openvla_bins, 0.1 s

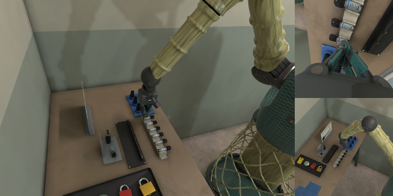R -14 71 915, -13 69 71, -94 15 -31, 0. Base. Camera 676, 9 -78 -61

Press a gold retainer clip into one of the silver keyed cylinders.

128 128 128 128 128 128 0 128 128 128
